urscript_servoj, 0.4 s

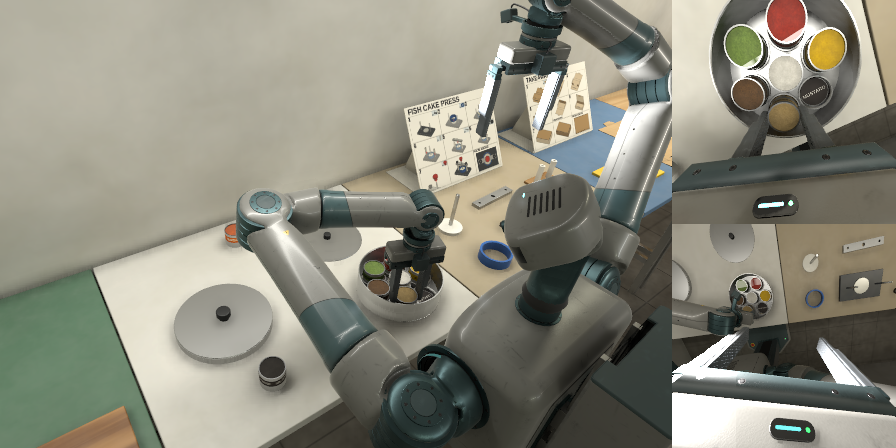R joints 163 45 -108 101 147 -115 81, 337 -278 474, 0 0 -100, -34 -94 0, 128. L joints 101 2 -90 120 100 -85 93, 369 -89 57, 0 0 -100, -40 -91 0, 56. Torso joints 605. Camera -117 567 882, 60 -51 -61, -62 -78 5
servoj([2.8442, 0.7940, -1.8786, 1.7591, 2.5723, -2.0096, 1.4079]) # right
rq_move(0) # right
servoj([1.7696, 0.0420, -1.5786, 2.0959, 1.7450, -1.4753, 1.6290]) # left
rq_move(144) # left
set_torso([0.605])

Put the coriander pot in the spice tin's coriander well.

servoj([1.7545, 0.0410, -1.5949, 2.1013, 1.7224, -1.4670, 1.6342]) # left
rq_move(164) # left
